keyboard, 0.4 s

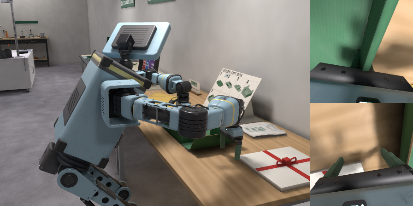R 320 563 1199, -1 100 4, -30 -4 95, 110. L 159 588 1666, 0 100 1, -33 -1 94, 9. Base. Camera 1404, 0 27 96, 100 1 0

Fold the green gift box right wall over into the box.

R> f13 w1 L> x8
